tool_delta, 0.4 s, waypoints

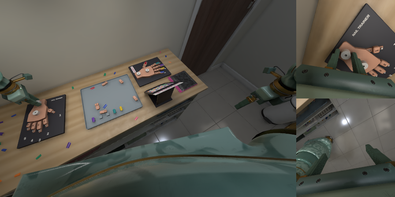R 477 416 206, 0 100 0, 98 0 21, 110. L -636 499 261, 0 100 -1, 70 0 -72, 34. Base. Camera 548, 0 87 49, 100 0 0

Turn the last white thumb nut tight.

R500500500 L500501501500500519466 B500500500
